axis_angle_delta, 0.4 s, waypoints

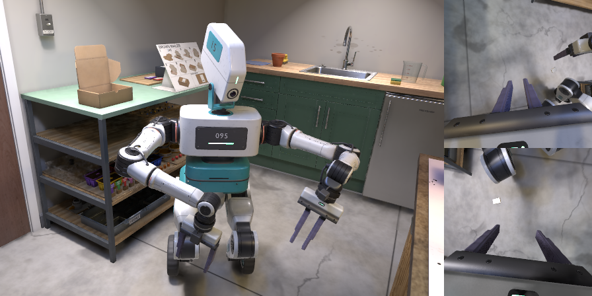R 435 -108 502, -17 -18 -97, 47 85 -24, 101. L 531 224 647, 5 -37 -93, -48 -82 30, 30. Base. Camera 1395 -135 1307, -92 10 -37, 9 99 5

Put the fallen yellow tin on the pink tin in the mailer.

right position: 0.3 -8.6 -8.5; rotation: 0.70 -0.35 0.63 7.3; gripper: 10.4
left position: 0.0 0.0 0.0; rotation: 0.89 0.45 -0.06 0.1
base: 0.0 0.0 0.0
